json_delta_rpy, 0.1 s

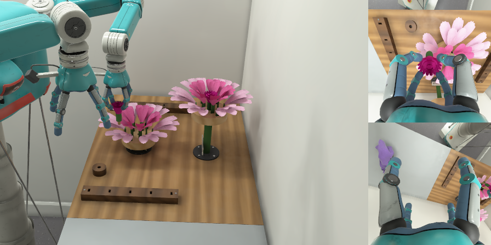R 512 -153 447, 0 0 -100, 0 100 0, 126, tips 0 -73 123, 72 0 123, 0 72 123, -72 0 123. L 336 259 232, 0 0 -100, -94 34 0, 42, tips 0 28 123, 28 0 123, 0 -28 123, -28 0 123. Base. Camera 1065 -817 946, -35 78 -52, 90 43 4

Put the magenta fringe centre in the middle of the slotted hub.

{"left": {"position": {"x": 5.0, "y": 23.4, "z": -4.3}, "grip": 0.22}}
